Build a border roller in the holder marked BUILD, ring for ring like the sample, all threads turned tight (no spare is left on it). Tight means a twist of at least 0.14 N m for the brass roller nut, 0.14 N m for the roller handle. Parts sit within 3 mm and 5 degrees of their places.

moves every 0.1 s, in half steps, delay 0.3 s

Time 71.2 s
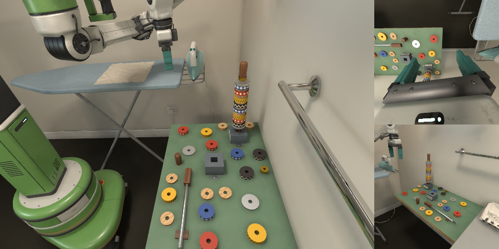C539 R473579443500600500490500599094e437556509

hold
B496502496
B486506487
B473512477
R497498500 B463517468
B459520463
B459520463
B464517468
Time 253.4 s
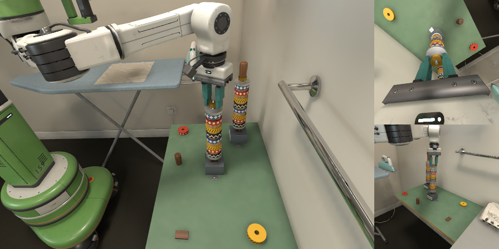C539 R510589379500600500419500558029e427535356

R500500500500614500500e501490502
R500500500500612500500
R500500500500612500500e499484502
R500500500500614500500
R498500501500614500500
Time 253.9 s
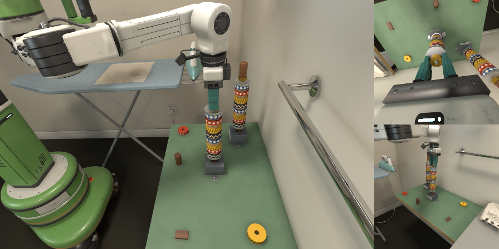C539 R510589379500600500508500600029e427532356

R498500501500612500500e499486502
R500500500500612500500
R500500500500612500500e502482506
R500500500500612500500
R500500500500614500500e499484504
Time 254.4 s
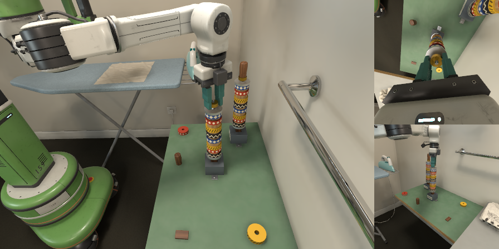C539 R510589379500600500594500535029e426529357

R500500500500606500510
R498500501500568500509
hold
hold
R500498500500492500500
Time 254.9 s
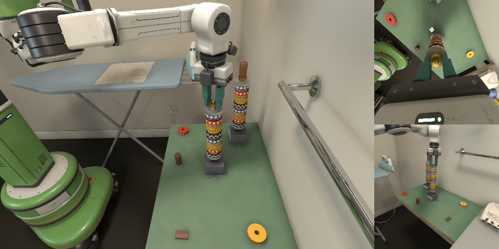C539 R510589379500600500580500440029e427525358

R500498500500454500500e500500500
R500498500500412500500
R500500500500392500500
R500500500500388500500e499514496
R500500500500388500500
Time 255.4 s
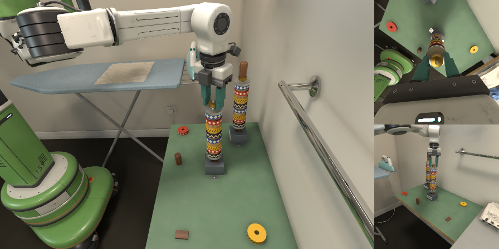C539 R510589379500600500581500441038e426525358

R500498500500388500500
R500500500500388500500e499514496
R500500500500388500500
R500500500500386500500e499510498
R500500500500386500500
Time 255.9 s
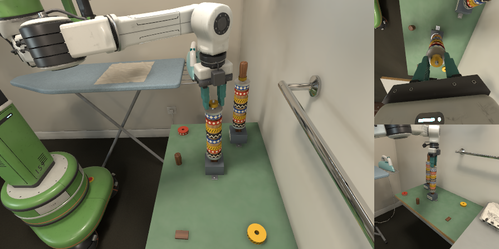C539 R510589379500600500593500537038e427529357

R498498501500388500500e499508498
R498500501500388500500
R500498500498388501500
R500498500498388501500e500506500
R500500500500386500500
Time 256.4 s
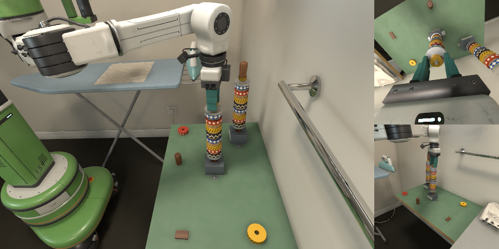C539 R510589379500600500516500599038e427532356

R500500500500386500500e502508499
R500500500500388500500
R500498500500388500500e498506499
R500500500500388500500
R500500500500388500500e500502500
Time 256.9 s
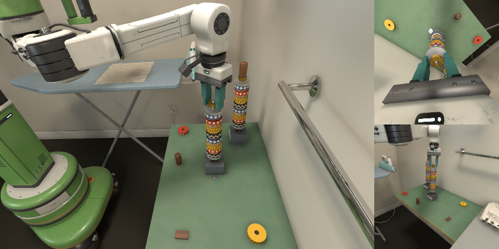C539 R510589379500600500424500565038e427535356

R498500501500386500500
R498498501498386501500
R500500500500388500500e500504500
R500498500500388500500
R499498498500388500500
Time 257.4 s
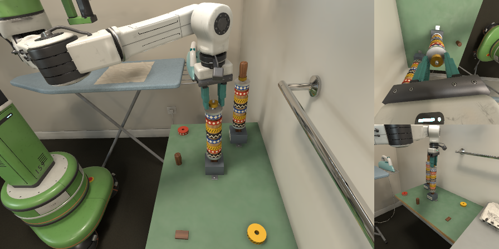C539 R510589379500600500405500468038e427537356

R501500502500388500500e500506500
R500500500500388500500
R500498500500394500500
R500500500500432500500e500502500
R500500500500474500500
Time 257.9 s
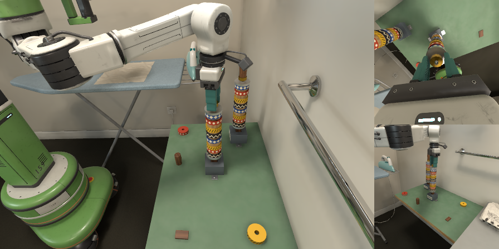C539 R510589379500600500478500402038e427539356

hold
hold
hold
R498498501500500500462
hold
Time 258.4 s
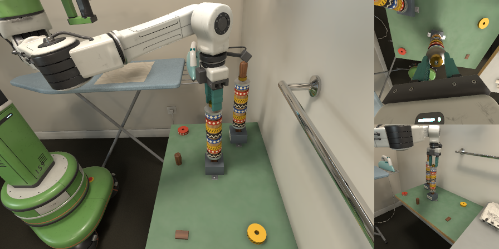C539 R510589379500600500528500404038e427539356

hold
R500500500
hold
hold
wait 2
R500500500500526500500
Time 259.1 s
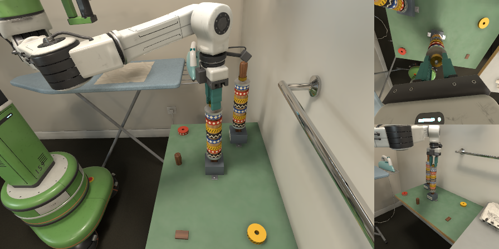C539 R510589379500600500528500404028e427539356

R500500500500568500500
R500500500500600500500e502494501
R500500500500612500500
R500500500499612498500e498490499
R500500500499612498500
R500500500500614500500
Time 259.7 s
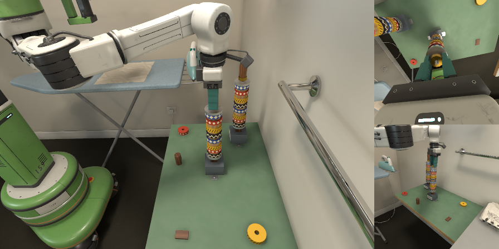C539 R510589379500600500476500403028e427539356

R500500500500614500500e502494501
R500500500500612500500
R498500501500612500500e496488499
R500500500500614500500
R500500500500614500500
